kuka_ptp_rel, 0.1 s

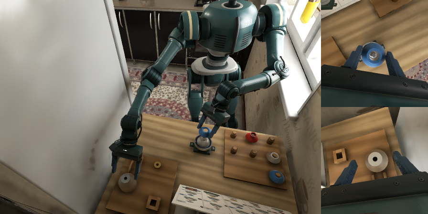R joints 52 40 -22 46 -143 58 7, 660 -558 100, 58 -22 -79, -35 -94 0, 88. L joints 69 -12 -71 61 -125 72 9, 516 -203 137, 26 -39 -89, -85 -52 -2, 57. Torso joints 437. Base. Camera 987 -394 820, -68 0 -73, 6 100 -6

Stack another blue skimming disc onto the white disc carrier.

L: PTP_REL {A1 -0.99, A2 -0.19, A3 -0.68, A4 -1.13, A5 -0.43, A6 -1.45, A7 -0.55}
L: GRIP(51.1)
